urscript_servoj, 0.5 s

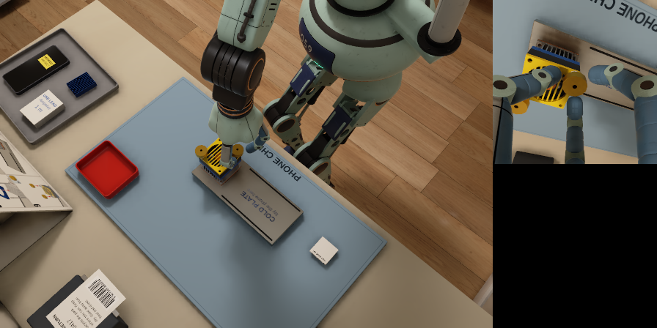R joints -27 24 108 -6 41 -66, 403 214 114, 0 0 -100, -13 99 0, 32, tips 0 -24 147, 21 12 146, -21 12 147. Torso joints 275. Base. Camera 602 598 888, -23 -40 -89, -86 51 -1
servoj([-0.4760, 0.4161, 1.8916, -0.0980, 0.7121, -1.1574])
rq_move(198)
set_thumb([0.000, -0.024, 0.147])
set_index([0.021, 0.012, 0.146])
set_middle([-0.021, 0.012, 0.147])
set_torso([0.275])
set_base([0.000, 0.000, 0.0000])

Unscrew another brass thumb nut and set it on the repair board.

servoj([-0.4774, 0.4170, 1.8899, -0.1013, 0.7153, -0.0430])
rq_move(197)
set_base([0.000, 0.000, -0.0002])
